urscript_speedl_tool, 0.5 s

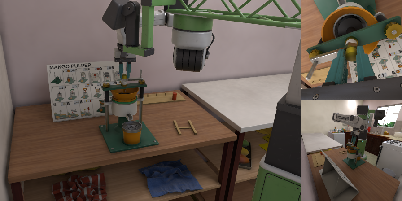R -104 411 1240, -3 99 15, -98 0 -19, 21. Base. Camera 703, 2 40 92, 100 -4 0

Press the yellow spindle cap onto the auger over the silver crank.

speedl(in_tool([0.002, 0.002, 0.014, 0.00, 0.00, 0.00]), a=5)
rq_move(254)
set_base([0.000, 0.000, 0.000])
